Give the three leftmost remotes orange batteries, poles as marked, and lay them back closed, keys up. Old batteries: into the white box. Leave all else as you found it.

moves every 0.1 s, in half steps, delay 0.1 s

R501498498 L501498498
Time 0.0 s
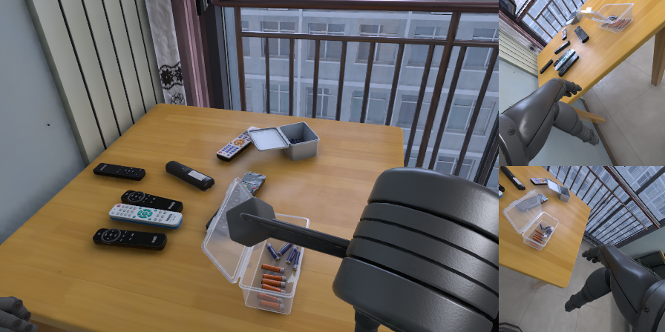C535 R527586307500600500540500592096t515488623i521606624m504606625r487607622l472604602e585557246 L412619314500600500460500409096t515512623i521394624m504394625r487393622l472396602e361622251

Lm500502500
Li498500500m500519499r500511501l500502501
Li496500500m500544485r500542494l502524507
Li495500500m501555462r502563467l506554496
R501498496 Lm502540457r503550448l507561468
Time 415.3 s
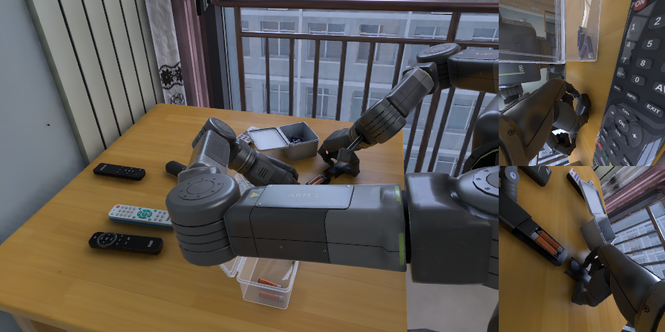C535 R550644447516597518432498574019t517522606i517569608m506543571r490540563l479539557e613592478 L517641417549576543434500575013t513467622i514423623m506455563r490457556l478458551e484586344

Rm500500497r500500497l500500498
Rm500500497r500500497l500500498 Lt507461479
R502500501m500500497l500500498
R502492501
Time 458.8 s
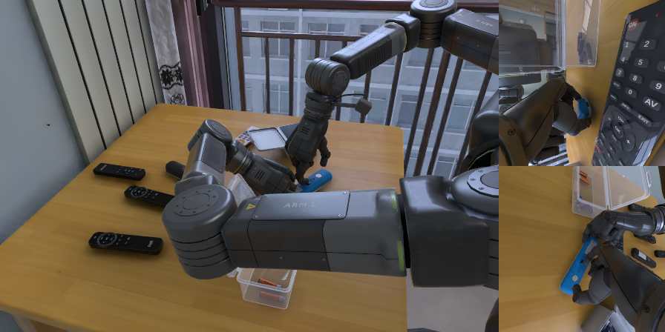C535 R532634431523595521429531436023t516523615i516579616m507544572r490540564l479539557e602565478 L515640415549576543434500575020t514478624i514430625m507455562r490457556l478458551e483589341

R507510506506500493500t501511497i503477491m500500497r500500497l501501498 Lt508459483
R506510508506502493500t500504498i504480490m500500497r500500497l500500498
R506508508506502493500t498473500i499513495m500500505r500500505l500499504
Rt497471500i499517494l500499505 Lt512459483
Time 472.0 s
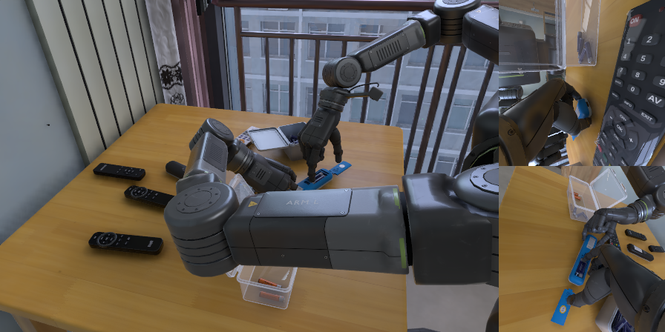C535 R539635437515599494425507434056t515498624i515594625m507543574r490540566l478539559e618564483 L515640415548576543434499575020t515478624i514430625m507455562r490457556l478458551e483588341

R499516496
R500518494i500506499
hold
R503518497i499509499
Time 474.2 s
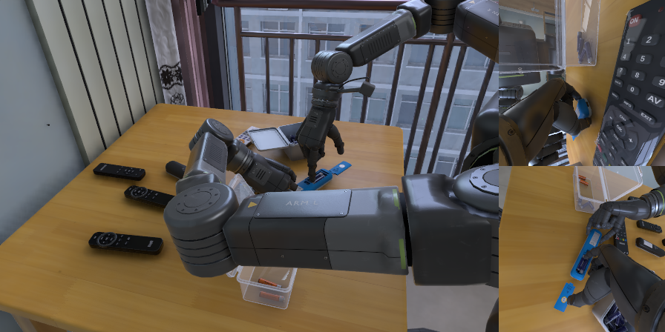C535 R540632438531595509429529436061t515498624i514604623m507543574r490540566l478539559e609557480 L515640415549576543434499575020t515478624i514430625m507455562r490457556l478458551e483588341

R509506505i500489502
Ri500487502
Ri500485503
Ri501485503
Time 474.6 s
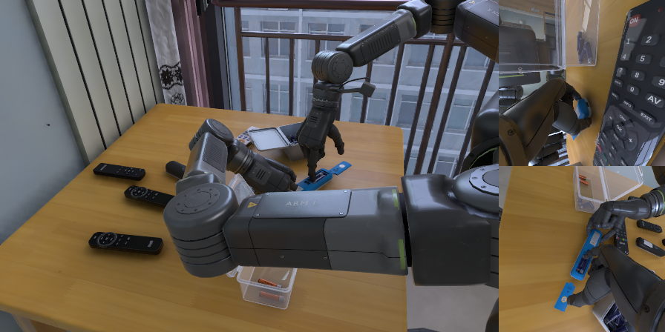C535 R541633438531595509429529436060t515498624i514603623m507543574r490540566l478539559e610557480 L515640415549576543434499575020t515478624i514430625m507455562r490457556l478458551e483588341

Ri501484503
Ri501483503
R507502504i501482503
R507498504i502481503
R507496504i502480503
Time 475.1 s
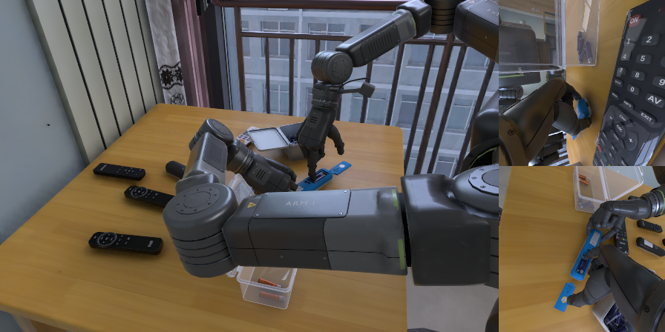C535 R541632438531595509429529436060t515498624i514602624m507543574r490540566l478539559e610557480 L515640415549576543434499575020t515478624i514429625m507455562r490457556l478458551e483588341

R507494504i502479503
R506494502i501478503
R506494502i501477503
R501492498i500498500e495488496
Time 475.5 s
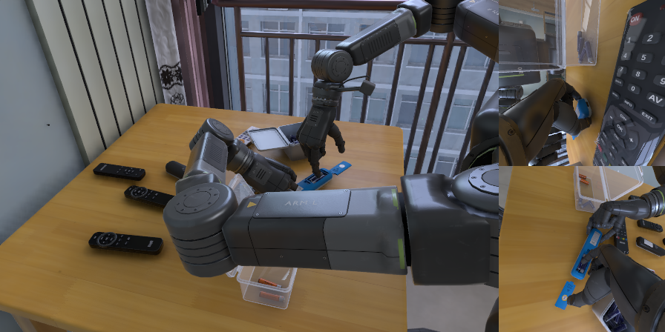C535 R541632438532594510429530436051t515498624i516584627m507543574r490540566l478539559e610556480 L515640416549576543434499575020t515478624i514429625m507455562r490457556l478458551e483588341

R499490498i499512499
R497490497i499514498
R499490498i499509499
R497492495i500504499
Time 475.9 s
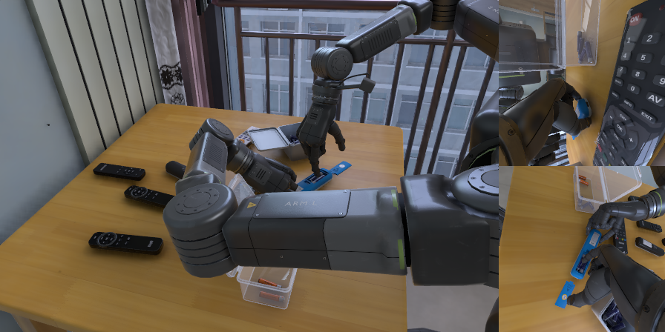C535 R541630438532594510429531436055t515498624i515593626m507543574r490540566l478539559e609554479 L515640416549576543434499575020t515478624i514429625m507455562r490457556l478458551e483589341

R494494492i500502500
R491496489
R489496489
R491496489
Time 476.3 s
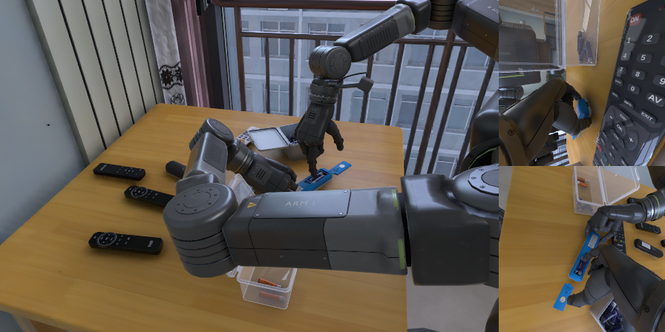C535 R540629437532594510429531436057t515498624i515596626m507543574r490540566l478539559e608554479 L515640416549576543434499575020t515478624i514429625m507455562r490457556l478458551e483589341

R492498492
R492498492
R492498492
R493494494
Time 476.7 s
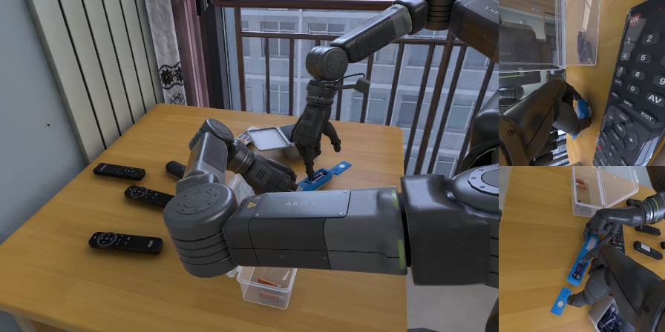C535 R538629435532594510429531436057t515498624i515596626m507543574r490540566l478539559e606554478 L515640416549576543434499575020t515478624i514429625m507455562r490457556l478458551e483589341

R499486496
R501482498
hold
hold
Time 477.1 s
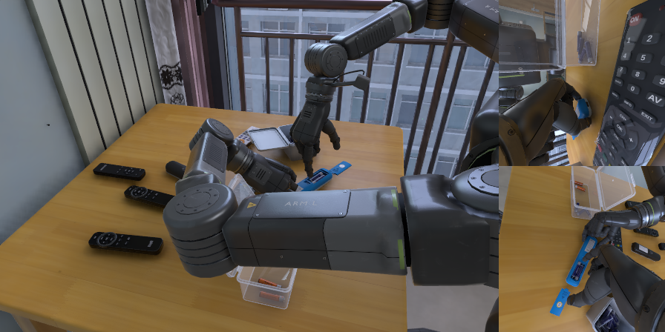C535 R537627435532594510429531436057t515498624i515596626m507543574r490540566l478539559e605553477 L515640416549576543434499575020t515478624i514430625m507455562r490457556l478458551e483589341

hold
hold
R501498498
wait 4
R515514512483500518500
R526528526470498535500
R526524526476498529500e585554532
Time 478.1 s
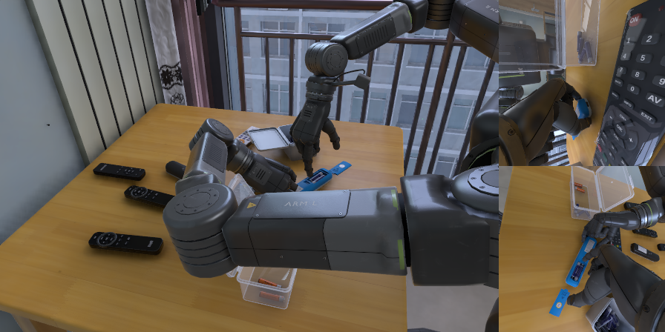C535 R537627435528596507429526435057t515498624i515596626m507543574r490540566l478539559e608555479 L515640415549576543434499575020t515478624i514429625m507455562r490457556l478458551e483589341

R511508511490500514500e535520510
Re506502502
hold
hold
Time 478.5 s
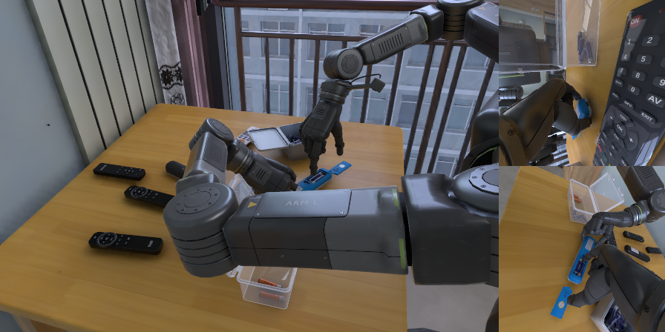C535 R540631438515599496426508433057t515498624i515596626m507543574r490540566l478539559e619562483 L515640415548576543434499575020t515478624i514429625m507455562r490457556l478458551e483589341

R502506501
R502516499
R502522499
R501520498
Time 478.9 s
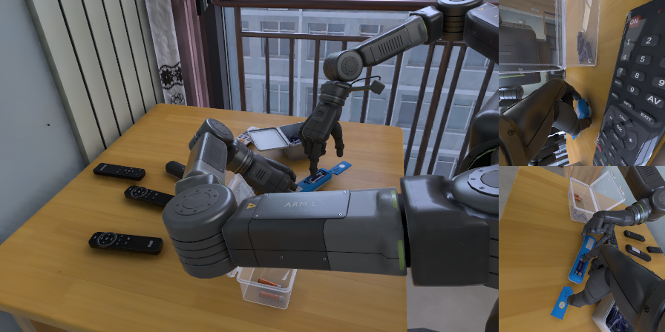C535 R540632438515599496426508433057t515498624i515596626m507543574r490540566l478539559e619563483 L515640415548576543434499575020t515478624i514429625m507455562r490457556l478458551e483589341

R499512498
R497506495
R495508495501498498500
R496510493
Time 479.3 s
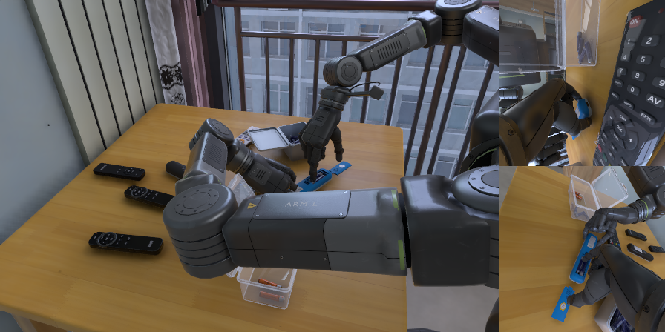C535 R540635438514599495426508433056t515498624i515594626m507543574r490540566l478539559e618565483 L515640415548576543434499575020t515478624i514429625m507455562r490457556l478458551e483589341

R496512493
R500516494i499504499
R499516496
R501516496i499505499
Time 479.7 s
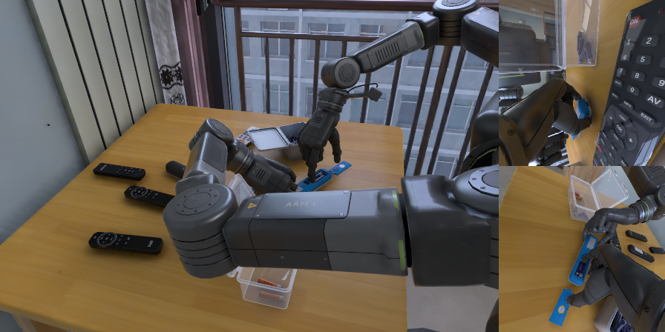C535 R539635437514599495427507432055t515498624i515593626m507543574r490540566l478539559e618565483 L515640415548576543434499575020t515478624i514429625m507455562r490457556l478458551e483589341

R501516496i499506498
Ri499508498
hold
Ri499509499
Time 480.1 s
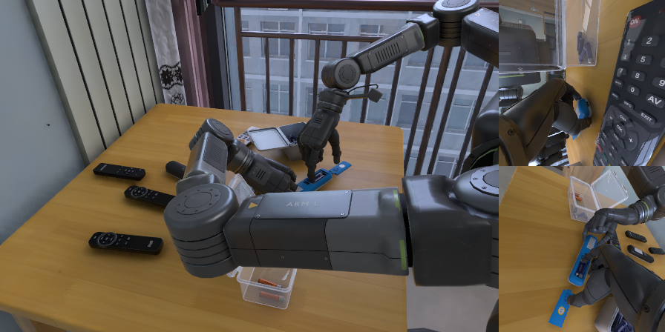C535 R538636437513599494427506432055t515498624i515592625m507543574r490540566l478539559e618566483 L515640415548576543434499575020t515478624i514429625m507455562r490457556l478458551e483589341

Ri499510498
R503512497507500491500i499511498
R504508499510500486500
R504504499513500483500i499511498
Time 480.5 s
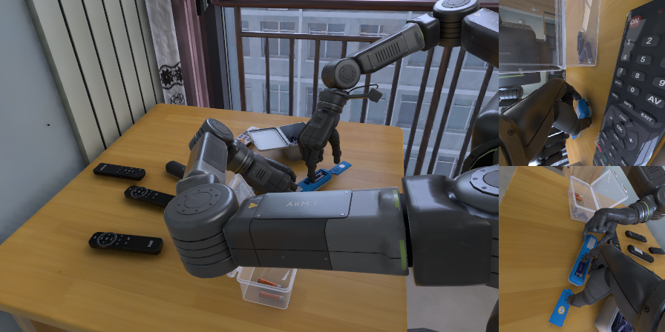C535 R539636437514599495427507432055t515498624i515593625m507543574r490540566l478539559e618566483 L515640415548576543434499575020t515478624i514429625m507455562r490457556l478458551e483589341

R504502499515500481500i499510498e466468489
R506498500518500480500i499509498
R508496502521500477500
R508496502520500481500i499505499
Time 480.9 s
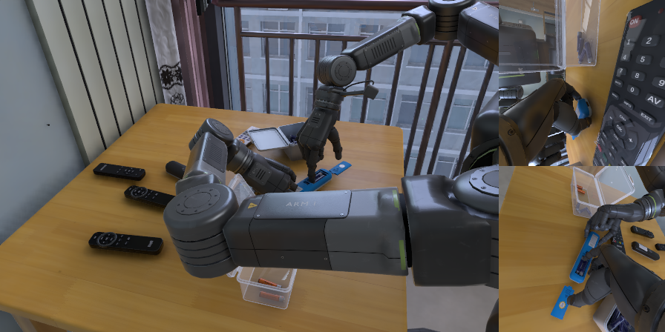C535 R540634438525597504428521433059t515498624i515600625m507543574r490540566l478539559e611559481 L515640415548576543434499575020t515477624i514429625m507455562r490457556l478458551e483589341

R506498502i499502499
R504500501506500493500i499498500
Ri499496501
Ri499493502
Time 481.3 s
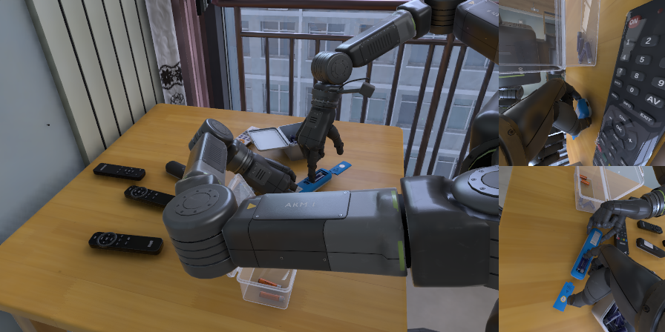C535 R540633439531595509430529435061t515498624i515605623m507543574r490540566l478539559e609557480 L515640415548576543434499575020t515478624i514429625m507455562r490457556l478458551e483589341

Ri499492502
Ri499490502
Ri500489502
R507504504i500487503
R511504507i500486503
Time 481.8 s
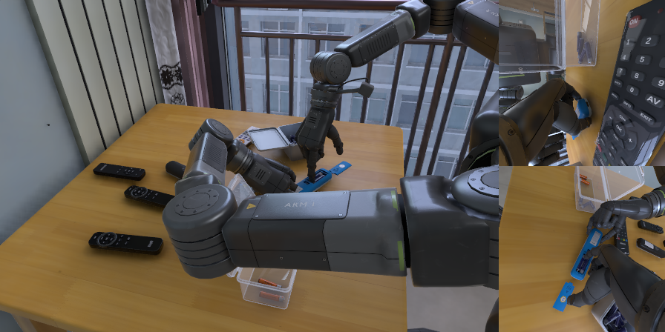C535 R540633438531595510430529435060t515498624i515604623m507543574r490540566l478539559e609557480 L515640415548576543434499575020t515478624i514429625m507455562r490457556l478458551e483589341

Ri500485503
Ri500483503
Ri500481503
Ri500480503
Ri500478503
R507502504i501477503
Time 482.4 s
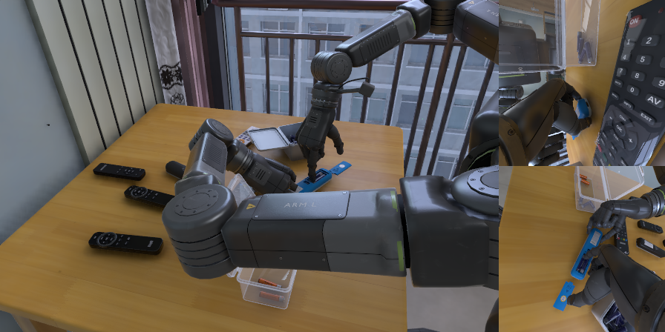C535 R540633439530595509430529435060t515498624i515603624m507543574r490540566l478539559e609557480 L515640415548576543434499575020t515478624i514429625m507455562r490457556l478458551e483589341

R509498505i501476503 Lt509459482
R509496505i501475503
R507494504i501475503
R505494504i501474502
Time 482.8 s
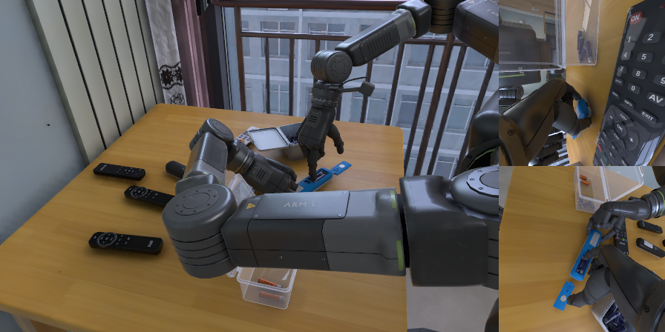C535 R541632439531595510430529435059t515498624i515601624m507543574r490540566l478539559e610557480 L516640416549576543434499575020t515477624i514429625m507455562r490457556l478458551e483589341

R505492504i501474502
R505494504i501474502
R505494504
R508494502i502475501
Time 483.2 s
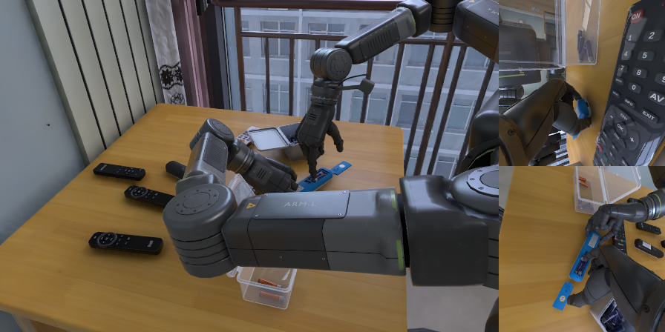C535 R540630438530595510430529435057t515498624i514597625m507543574r490540566l478539559e609556480 L516640416549576543434499575020t514478624i514429625m507455562r490457556l478458551e483589341

R508496502i502476501
R506498502
R502502499
R499502496i501481500
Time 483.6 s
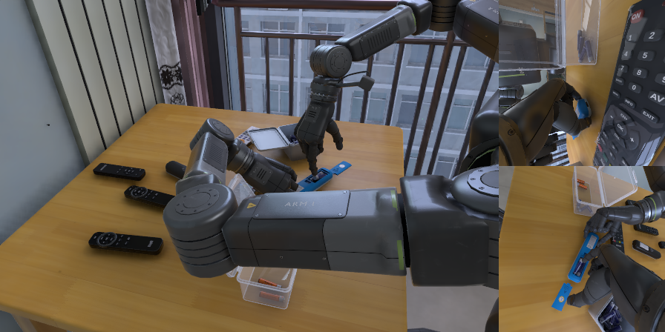C535 R539629438530595509430529435055t515498624i515592626m507543574r490540566l478539559e609555479 L516640416549576543434499575020t514478624i514429625m507455562r490457556l478458551e483589342

R497502495i501483500
R497502495i501487500e487494494
R498502493i501491500e489494495
R498502493i501494500e489496495
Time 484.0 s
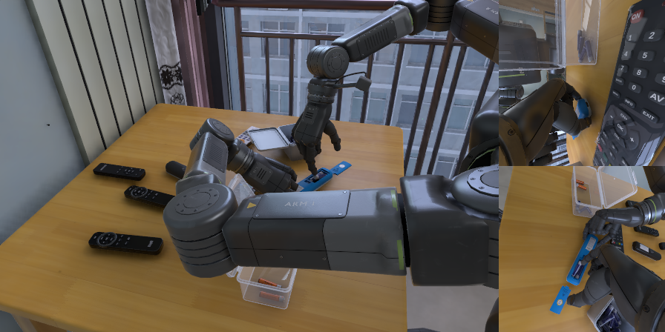C535 R538629436531595510430529435051t515498624i515585627m507543574r490540566l478539559e607555479 L516640416549576543434499575020t514477624i514429625m507455562r490457556l478458551e483589341

R496502493i500497500e487498494
R497496495i500500501
R501486496i500502500
R502482499i500504500
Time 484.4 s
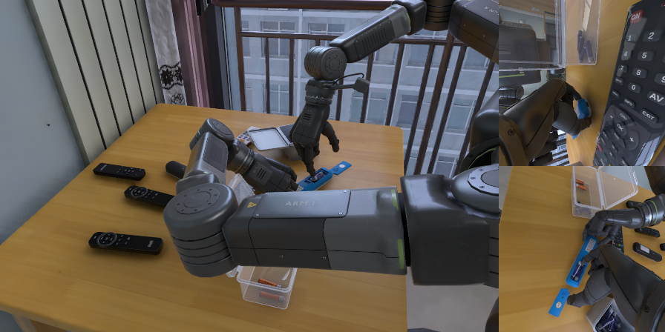C535 R537628435532594510430530435052t515498624i516585627m507543574r490540566l478539559e605554478 L516640416549576543434500575020t514477624i514429625m507455562r490457556l478458551e483589341

Ri500506499
Ri499509499
hold
Ri499505499
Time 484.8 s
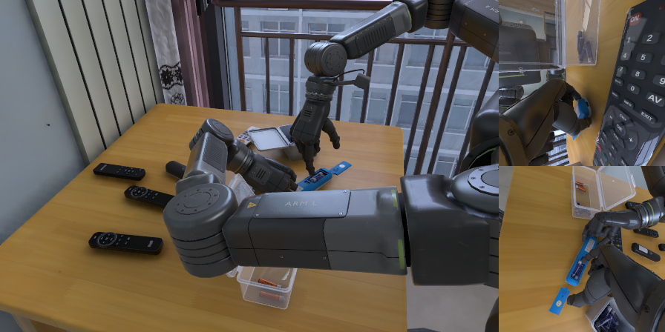C535 R537627435532594510430531435055t515498624i515593626m507543574r490540566l478539559e605553477 L515640416549576543434500575020t514477624i514429625m507455562r490457556l478458551e483589341

hold
Ri500501500
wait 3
R499500498499514504500t500506500i500495500
R497502497498526506500t500509496i500490493
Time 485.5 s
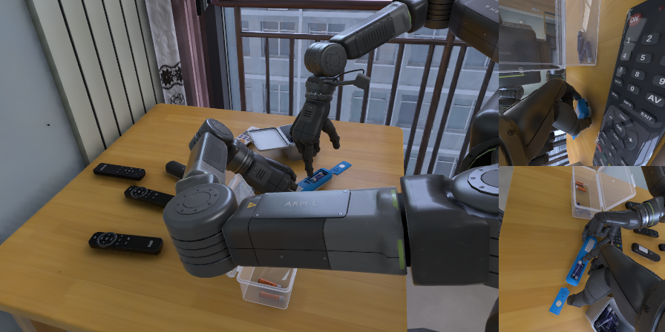C535 R537627435532594510430531436057t515498624i515596626m507543574r490540566l478539559e605553477 L515640416549576543434500575020t514477624i514429625m507455562r490457556l478458551e483589341

R497502497500532508500t500512489i500490491
R499504496500532508500t501512483i501490484
R497504495502532509500t501509486i501490487e511480499
R497504495502534509500t501511492i502489492
